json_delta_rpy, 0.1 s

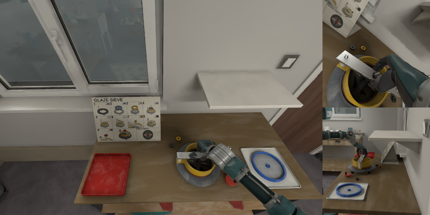R 462 -229 132, 0 0 -100, 100 -2 0, 28, tips 15 24 124, 23 68 125, 6 68 125, -10 40 63, -21 39 56. Base. Camera 133 -8 821, 71 -3 -71, -4 -100 0

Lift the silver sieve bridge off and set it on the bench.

{"arm": {"position": {"x": 0.2, "y": -0.1, "z": 6.8}, "grip": 0.14, "ring": {"ring_x": 0.0, "ring_y": -0.1, "ring_z": -1.5}, "little": {"little_x": -0.5, "little_y": 0.3, "little_z": -1.6}}}
